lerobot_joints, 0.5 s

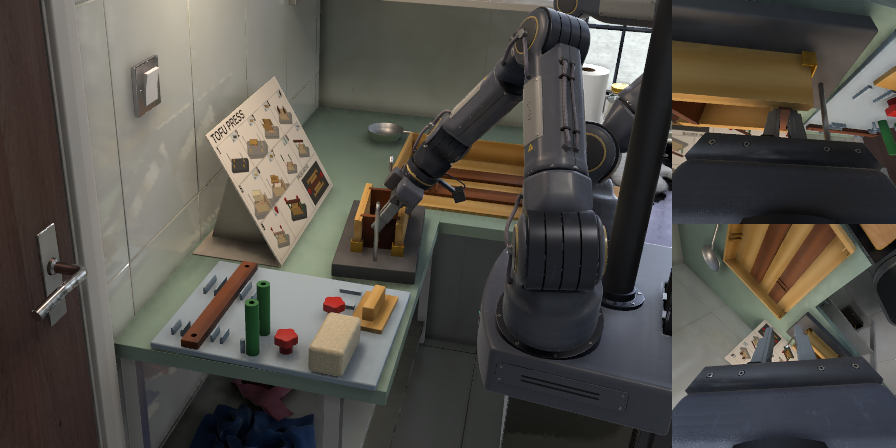R joints 3 -39 -23 123 -30 54 -77, 251 -433 1114, 50 -16 -85, -68 54 -50, 29. L joints -76 67 -30 94 -27 31 93, 427 -140 888, 54 12 -84, -22 98 0, 9. Torso joints 525. Base. Camera 2 1231 1598, 32 -84 -45, -93 -37 3
{"right_j1.pos": 2.9, "right_j2.pos": -38.8, "right_j3.pos": -22.6, "right_j4.pos": 123.2, "right_j5.pos": -29.9, "right_j6.pos": 54.0, "right_j7.pos": -76.7, "right_grip.pos": 26, "left_j1.pos": -76.0, "left_j2.pos": 67.3, "left_j3.pos": -30.3, "left_j4.pos": 94.5, "left_j5.pos": -27.3, "left_j6.pos": 31.0, "left_j7.pos": 92.9, "left_grip.pos": 9, "t1.pos": 525.2, "forward.pos": 0.0, "left.pos": 0.0, "turn_left.pos": 0.0}

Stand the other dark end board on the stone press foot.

{"right_j1.pos": 2.9, "right_j2.pos": -38.7, "right_j3.pos": -22.5, "right_j4.pos": 123.2, "right_j5.pos": -29.9, "right_j6.pos": 54.0, "right_j7.pos": -76.7, "right_grip.pos": 26, "left_j1.pos": -76.1, "left_j2.pos": 67.3, "left_j3.pos": -30.4, "left_j4.pos": 94.7, "left_j5.pos": -27.5, "left_j6.pos": 30.7, "left_j7.pos": 92.8, "left_grip.pos": 23, "t1.pos": 525.2, "forward.pos": -0.1, "left.pos": 0.1, "turn_left.pos": 0.0}
